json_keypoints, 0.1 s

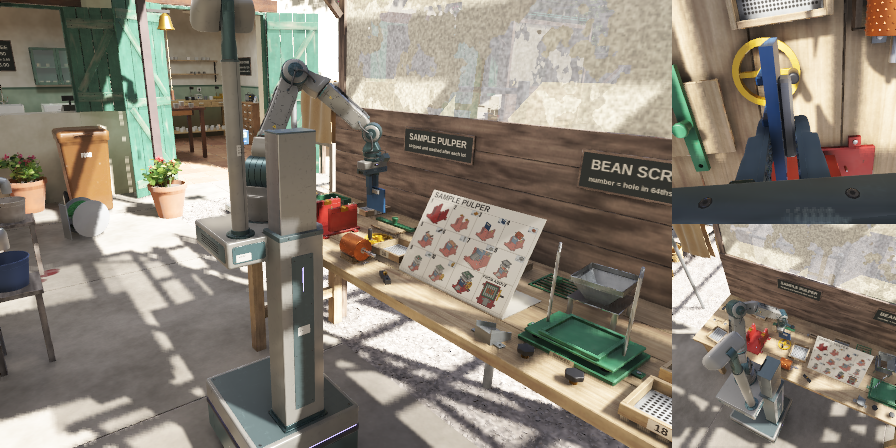R -32 -417 214, -1 -3 -100, -1 100 -3, 17. Base. Camera -1405 691 652, 78 -54 -31, -56 -83 0
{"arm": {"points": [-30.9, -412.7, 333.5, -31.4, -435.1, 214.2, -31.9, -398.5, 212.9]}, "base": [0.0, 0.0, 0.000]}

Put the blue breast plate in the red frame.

{"arm": {"points": [8.6, -376.9, 345.4, 8.2, -389.2, 225.6, 7.9, -369.3, 225.2]}, "base": [0.2, 0.0, 0.000]}
